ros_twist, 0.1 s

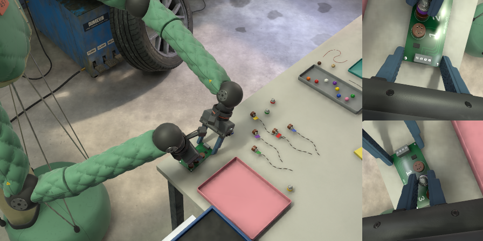R 680 -333 48, 46 26 -85, 39 -92 -7, 17. L 728 -277 17, -40 -30 -87, -61 79 0, 59. Camera 541 -1119 1141, 8 65 -75, 99 -14 -2

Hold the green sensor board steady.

right_twist: {linear: {x: -0.002, y: 0.000, z: -0.024}, angular: {x: 0.00, y: 0.00, z: 0.00}}
right_gripper: {position: 0.000}
left_twist: {linear: {x: 0.000, y: 0.000, z: 0.000}, angular: {x: 0.00, y: 0.00, z: 0.00}}
left_gripper: {position: 0.049}
